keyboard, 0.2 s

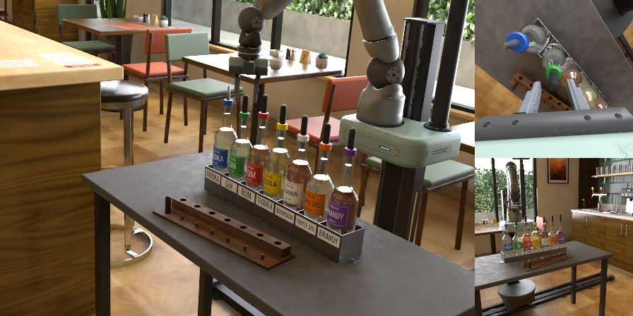R 52 425 1799, 0 100 -1, 100 0 2, 42. Base. Camera 749, 2 32 95, 100 -6 0

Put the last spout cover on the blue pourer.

> a4 r9 s24
